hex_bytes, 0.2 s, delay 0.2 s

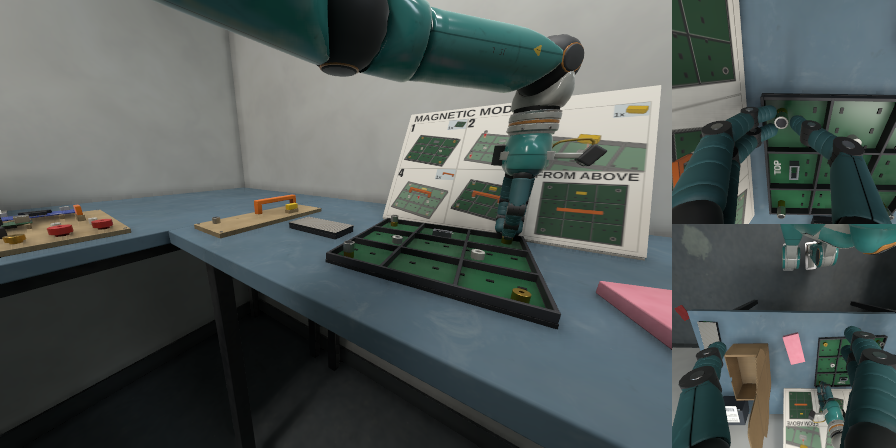R 232 -143 -9, 0 100 0, -84 0 54, 126, tips 0 -75 146, 12 74 147, -12 74 147. L 294 108 364, 0 100 1, -58 1 -82, 13, tips 0 15 145, 12 -16 146, -12 -14 146. Base. Head 33 16. Camera 942, 0 27 96, 100 0 0

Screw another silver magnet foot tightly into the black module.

80080080080080080000080080080080080080080080080080B7F48007FF7E82A6D748008008008007F780C800800800800800800800800
